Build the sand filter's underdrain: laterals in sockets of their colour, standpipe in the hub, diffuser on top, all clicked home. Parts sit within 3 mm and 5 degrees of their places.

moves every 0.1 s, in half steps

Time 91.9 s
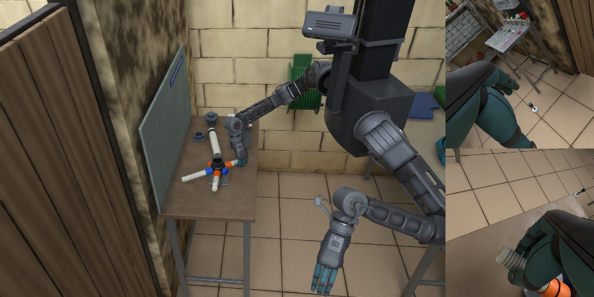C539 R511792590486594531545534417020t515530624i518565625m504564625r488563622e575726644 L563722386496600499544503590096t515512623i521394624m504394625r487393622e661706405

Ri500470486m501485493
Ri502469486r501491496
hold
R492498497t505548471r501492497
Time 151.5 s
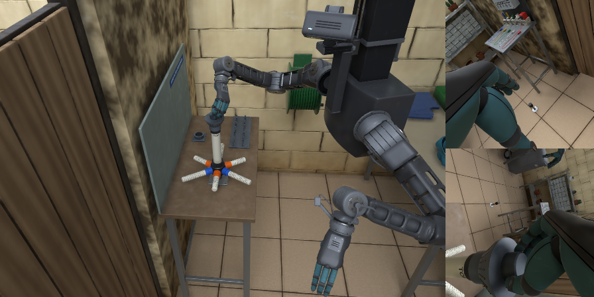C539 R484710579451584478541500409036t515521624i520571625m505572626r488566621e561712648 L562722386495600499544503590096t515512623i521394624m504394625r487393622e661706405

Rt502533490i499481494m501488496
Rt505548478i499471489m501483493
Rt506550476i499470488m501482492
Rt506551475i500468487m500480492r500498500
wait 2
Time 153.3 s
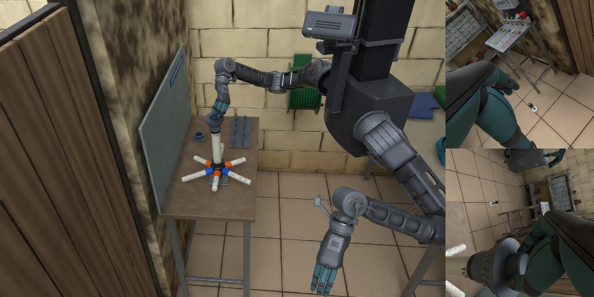C539 R484712579450584478541500409035t512522624i515572625m502573625r488564622e562713648 L562723386495600499544503590096t515512623i521394624m504394625r487393622e661706405

R496490498
R496488498
Rr500498499
Rr500501500
hold
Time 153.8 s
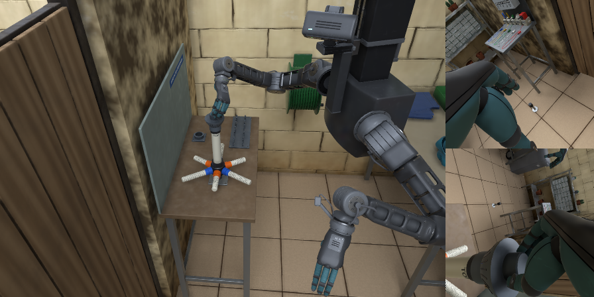C539 R484711579452585479542501409035t514522624i516572625m503573626r488562621e561712648 L563722386496600499544503590096t515512623i521394624m504394625r487393622e661706405

R496492500t505540484i503475492m501485495r500499500
Rt501515497i502491499m500495499r500499500
R496494500t500499500i499501500m500501500r500501500
R496498500t500497500i498503500m500503500r500504500
Rt499495499i498505499m500505499r500506500
R498500500t500483499i501517499m500516499r500520501
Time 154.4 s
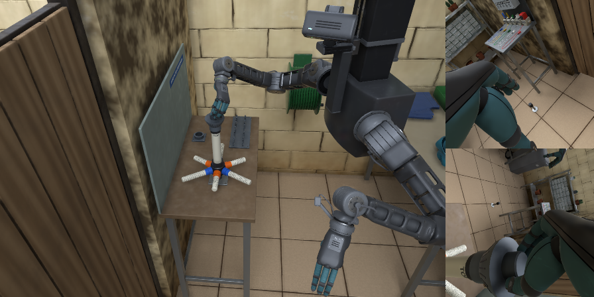C539 R484711579451584478541500409043t514518624i516575625m503576626r488565621e561712648 L563722386495600499544503590096t515512623i521394624m504394625r487393622e661706405

R502500500i502521499m501513499
R511484505t501490500i504510500m501508500r500516501
R523464511t501496501i503502501m501504500r500513500
R535452514t501492501i502505501m500509500r500516500
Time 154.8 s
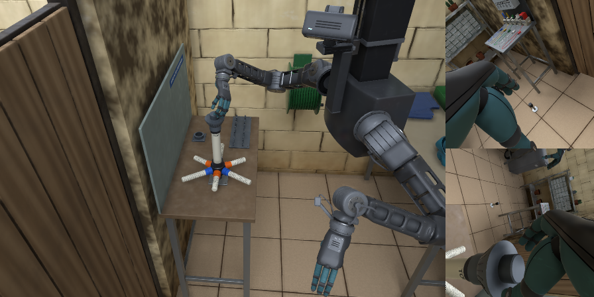C539 R486707580451584478541500409071t515504624i520591625m504589625r488585622e562711649 L562722386495600499544503590096t515512623i521394624m504394625r487393622e661706405

R545450513
R563454514i501505500
R579462514
R587472512
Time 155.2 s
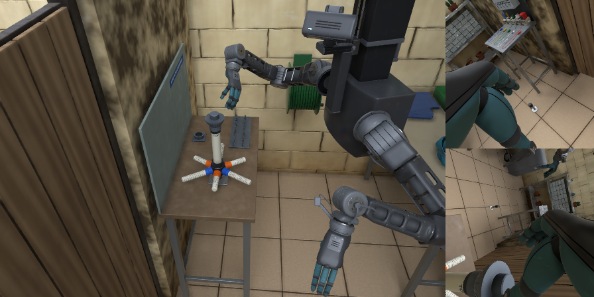C539 R500697583451584478541501409086t515496624i521597626m504597625r488598622e568708655 L562722386495600499544503590096t515512623i521394624m504394625r487393622e661706405

R587480511
R572486507
R550490504
R524494503
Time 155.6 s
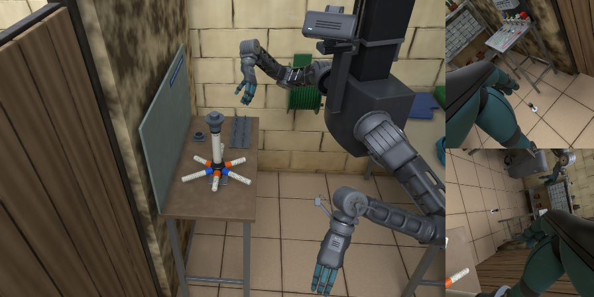C539 R515694584451584478541501409086t515496624i521597626m504597625r488598622e576711656 L563722386495600499544503590096t515512623i521394624m504394625r487393622e661706405

hold
hold
hold
hold
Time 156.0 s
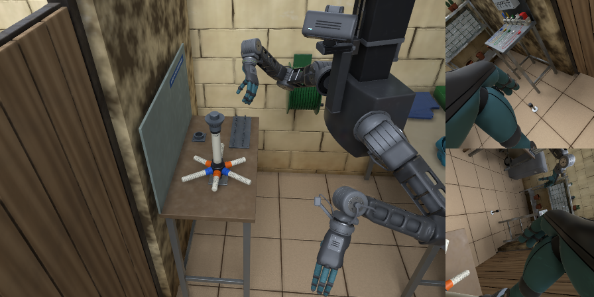C539 R516693585451584478541501409086t515496624i521597626m504597625r488598622e576712656 L562722386495600499544503590096t515512623i521394624m504394625r487393622e661706405

hold
hold
hold
hold
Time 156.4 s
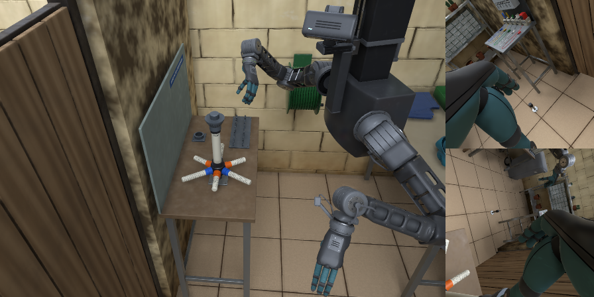C539 R516693585451584478541501409086t515496624i521597626m504597625r488598622e576712656 L562722386495600499544503590096t515512623i521394624m504394625r487393622e661706405

done
